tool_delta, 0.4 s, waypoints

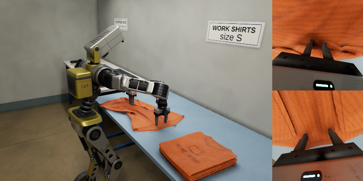R 197 709 1275, 0 100 0, 86 0 51, 70. L -26 705 1611, 4 100 -5, -51 7 86, 32. Base. Camera 724, 1 34 94, 100 -2 0

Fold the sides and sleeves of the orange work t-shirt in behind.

R500500503 L499505503501501500496 B500500500
